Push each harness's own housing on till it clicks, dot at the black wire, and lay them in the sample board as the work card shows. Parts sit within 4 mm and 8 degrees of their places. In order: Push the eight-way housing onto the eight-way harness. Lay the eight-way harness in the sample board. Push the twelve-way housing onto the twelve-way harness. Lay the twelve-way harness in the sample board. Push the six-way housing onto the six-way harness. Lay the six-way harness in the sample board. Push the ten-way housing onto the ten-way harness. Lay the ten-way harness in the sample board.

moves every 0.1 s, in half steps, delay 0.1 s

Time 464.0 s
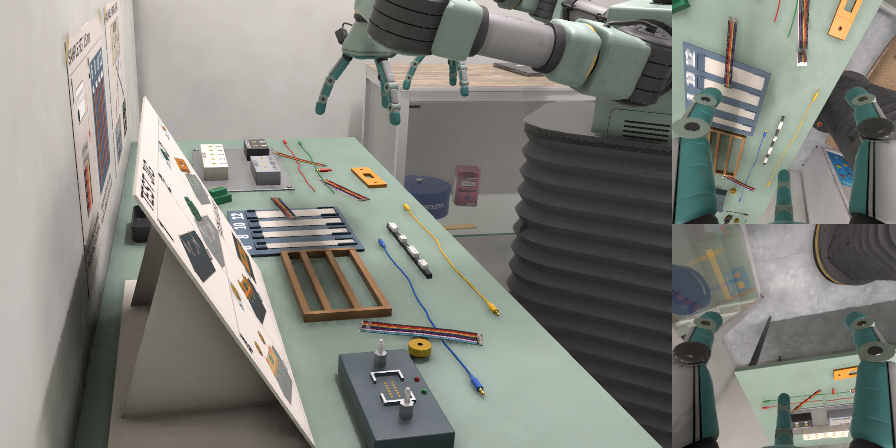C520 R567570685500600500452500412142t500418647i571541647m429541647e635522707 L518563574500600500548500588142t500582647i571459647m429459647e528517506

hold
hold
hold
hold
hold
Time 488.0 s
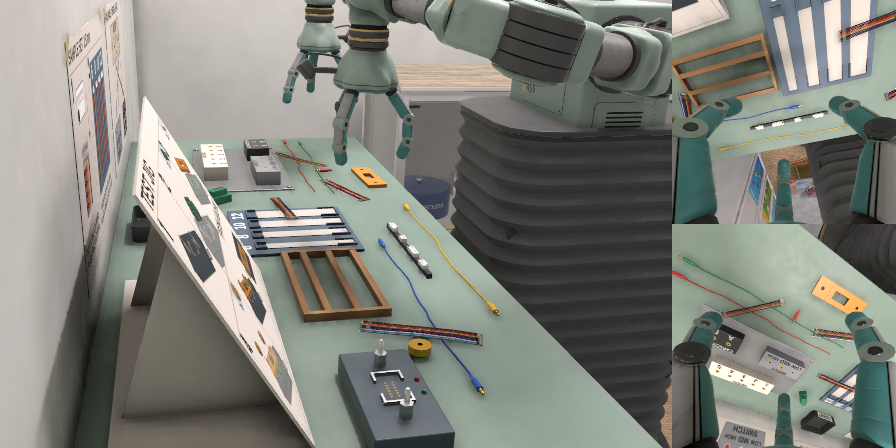C520 R496570648500600500520500402142t500418647i571541647m429541647e533523704 L513570529498600500449499586104t500563647i551471647m449471647e563522477

R574498622 L435554609501424506500t500492500i490505500m510505500
R572498618 L435554609501424506500t500492499i490506497m510506497
R568498607 L435554609498424506500t500492500i490506493m510506493e428554614
R561498594 L435554609498424506500t500492500i490506489m510506489e435556622
R547496573 L436556607498424506500t500490498i489506489m511506489
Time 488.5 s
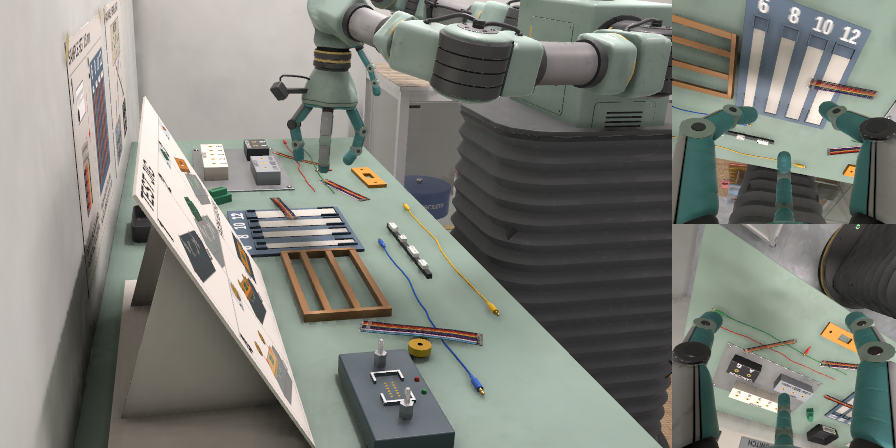C520 R510570671500600500520500402142t500418647i571541647m429541647e552526723 L499581550496600498413498550071t500551647i534480642m466480642e547532496

R534496550 L434556606498424506500t500488493i490505493m510505493
R521496529 L436560605498424506500t500488490i492505497m508505497e457536639
L438564601496426505500t500488489i497502499m503502499e466526644
L447566590496432505500t500490492i497502499m503502499e475520635
R504498501 L455562574496440505500t500492496
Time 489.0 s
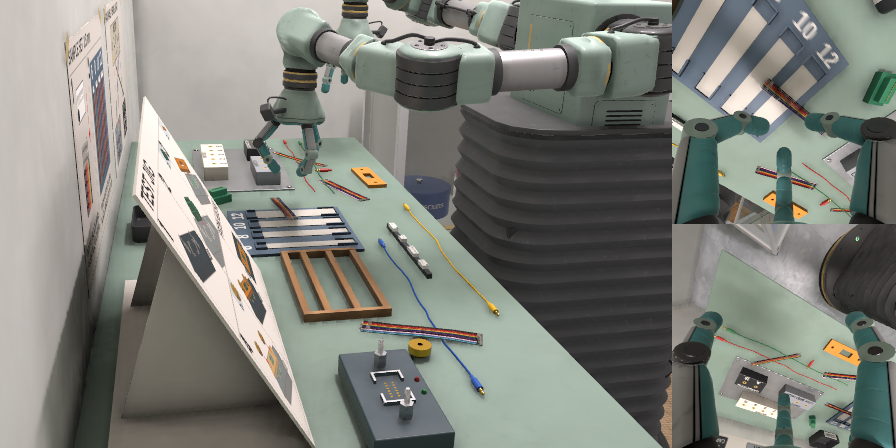C520 R515570680500600500520500402142t500418647i571541647m429541647e562527729 L485593571496600493400496501040t500532635i523487633m477487633e537540521

L468550554496454505500t500494499
L478538534498466503500t500502502i493504496m507504496
L491522518t500507502i499500500m501500500
R502496497 Lt500497499
Lt500495498i503498502m497498502
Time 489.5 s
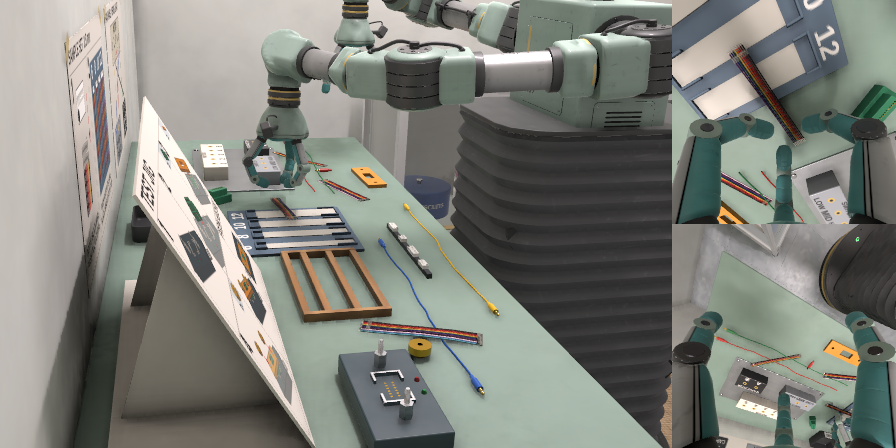C520 R515570680500600500520500402142t500418647i571541647m429541647e563528729 L479602580497599490404495474033t500530634i518489631m482489631e535544539

hold
hold
hold
hold
R504496498 L504496498
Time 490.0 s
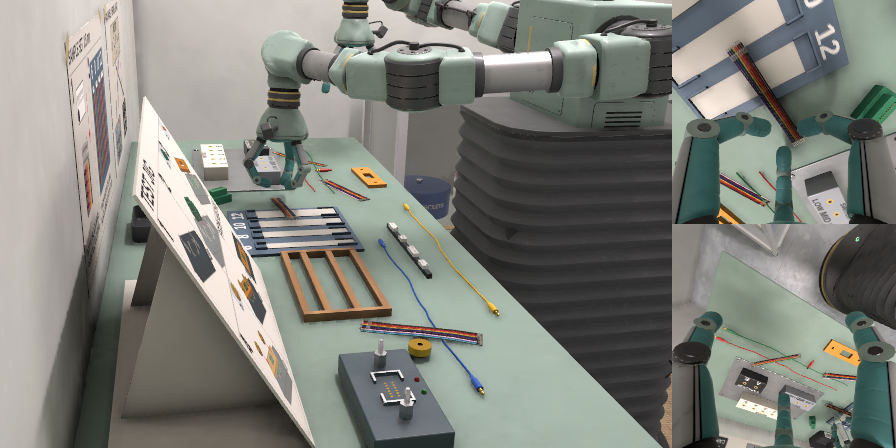C520 R515570680500600500520500402142t500418647i571541647m429541647e563528729 L479603580497599490404494474032t500525632i521488633m479488633e535544540

R504494498 L505494497
hold
R502494497 L505494497
hold
hold
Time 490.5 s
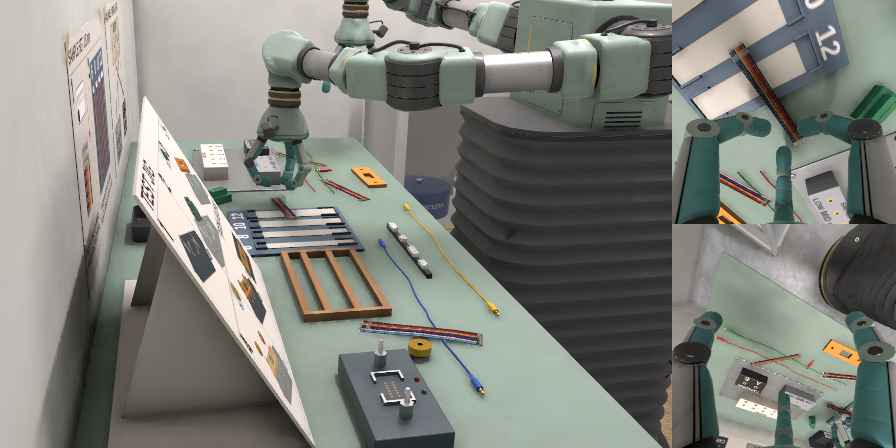C520 R515570680500600500520500402142t500418647i571541647m429541647e563528729 L480602580497599490404494474032t500525632i521488633m479488633e535544539

hold
hold
hold
hold
hold
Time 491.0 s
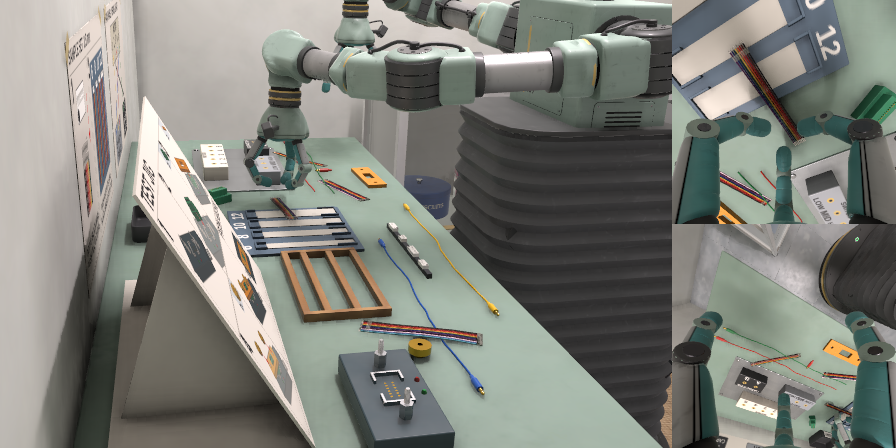C520 R515570680500600500520500402142t500418647i571541647m429541647e562527729 L480602580497599490404494474032t500525632i521488633m479488633e535544539

hold
hold
hold
hold
hold
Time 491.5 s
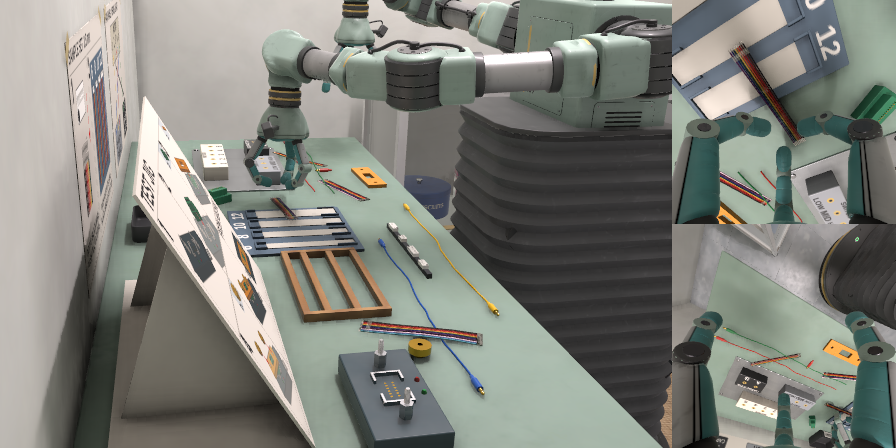C520 R515570680500600500520500402142t500418647i571541647m429541647e562527729 L480602580497599490404494474032t500525632i521488633m479488633e535544539

hold
hold
hold
hold
hold
hold
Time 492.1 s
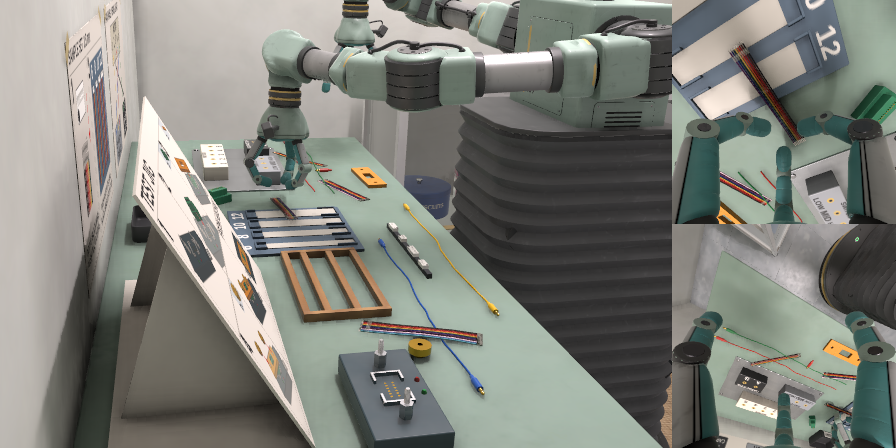C520 R515570680500600500520500402142t500418647i571541647m429541647e562527729 L480602580497599490404494474032t500525632i521488633m479488633e535544539

hold
hold
L506508499t500501500i501500500m499500500
L508520499502498501500
L510532497e501514498
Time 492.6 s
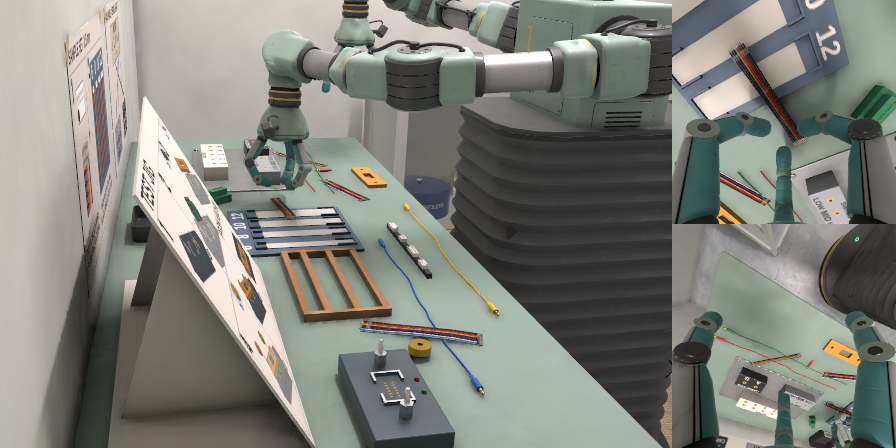C520 R515570680500600500520500402142t500418647i571541647m429541647e562527729 L480602580497599490404494474032t500525632i521488633m479488633e535544539

L510536497
L508534496
L505530497
L504522495
L502516497
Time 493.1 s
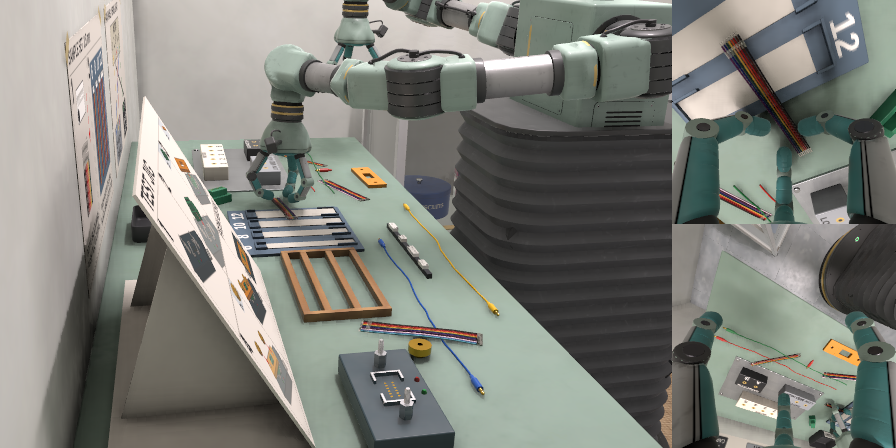C520 R515570680500600500520500402142t500418647i571541647m429541647e562527729 L481610580496600491404494473034t500525632i521488633m479488633e536548538

hold
hold
hold
Lt500495500i496502500m504502500
Lt500489500m509505500
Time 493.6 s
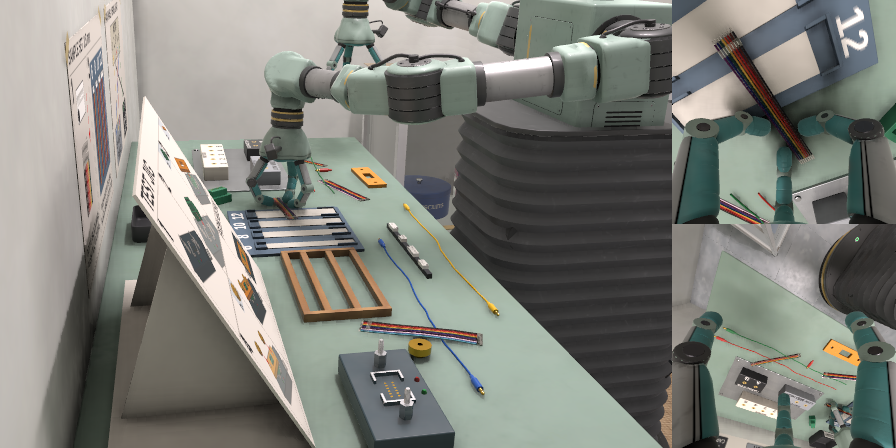C520 R515570680500600500520500402142t500418647i571541647m429541647e562527729 L481612580496600491404494473034t500525632i521488633m479488632e536549538

Lt500495500i496502500m504502500
Lt500502500i496503500m504502500
Li496503500m499500499
Li496503500
Lt500497499i498501498m503502498
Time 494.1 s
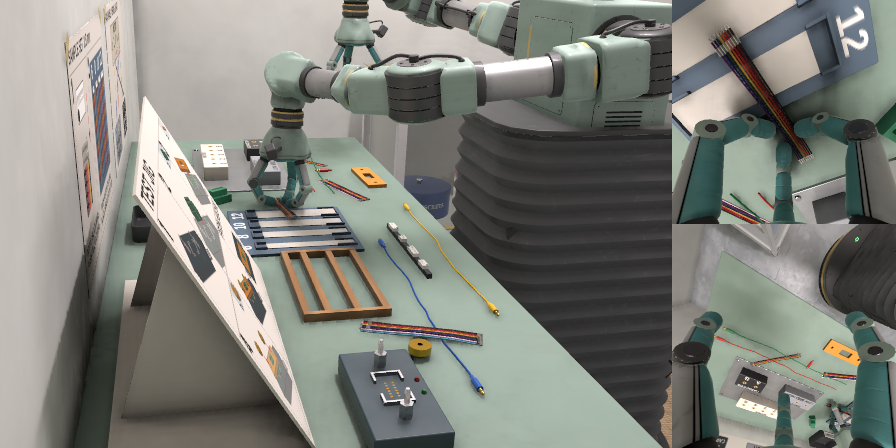C520 R515570680500600500520500402142t500418647i571541647m429541647e562527729 L481612580496600491404494473023t500522633i516491633m484490633e536549538

Lt500495498i497502497m506504497
hold
hold
hold
L504492498m501503499
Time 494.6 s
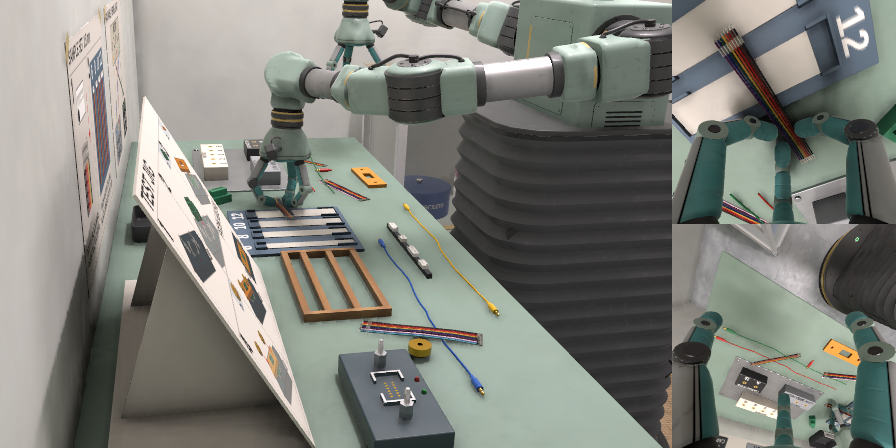C520 R515570680500600500520500402142t500418647i571541647m429541647e562527729 L481612580496600491404494473019t500522633i513491631m488491631e536549538

L504488498t500495498
L502482497
L501472498
L503462500
L503462500
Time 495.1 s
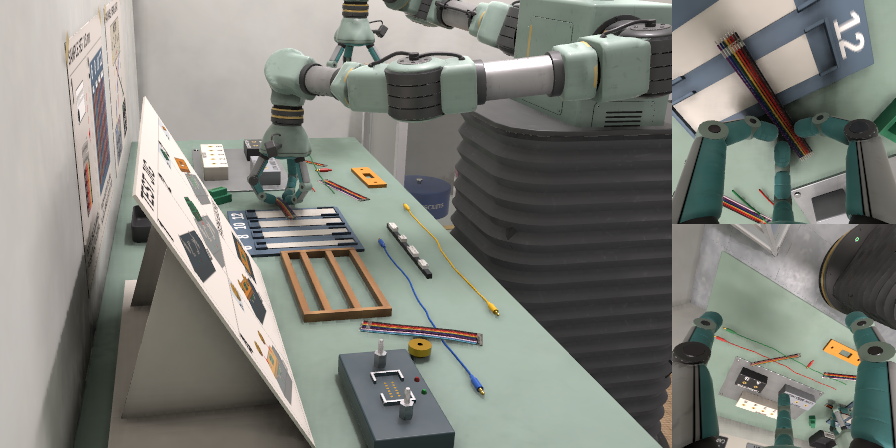C520 R515570680500600500520500402142t500418647i571541647m429541647e562527729 L481610580496600491404494473019t500521633i513492631m488491631e536547538

L504466498
L504478498
hold
hold
hold
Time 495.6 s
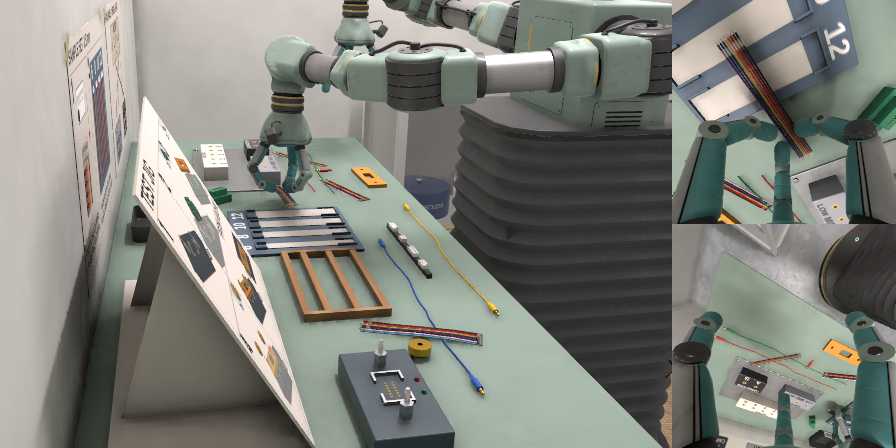C520 R515570680500600500520500402142t500418647i571541647m429541647e562527729 L481604580496600491404494473019t500521633i513492631m488491631e535544537

hold
L510488497
L519478495500496500500
L536472490502476501500
L557474486503454500500
L570480482506434499500t500495497i499502499m500504500
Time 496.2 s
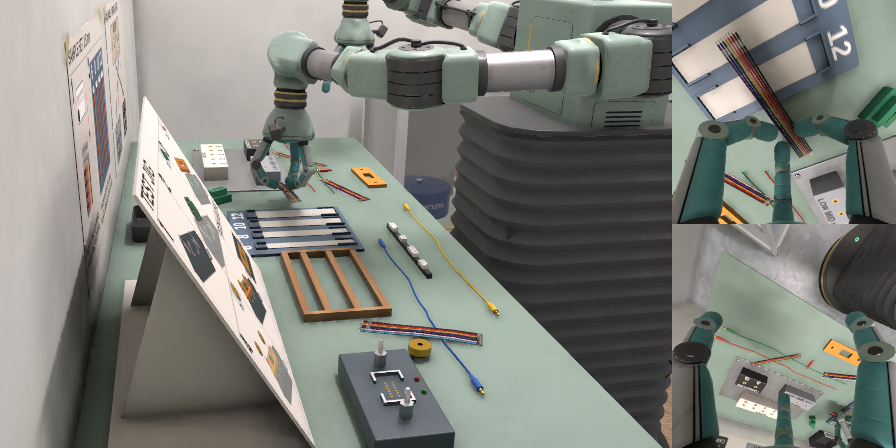C520 R515570680500600500520500402142t500418647i571541647m429541647e562527729 L484602579497600491406494467019t500521633i513492631m488491631e535542533

L579486481506422499500
L582490480506418499500
L583494482506414499500e513524444
L583498482506414499500e515524446
L584502480506412499500e519522441
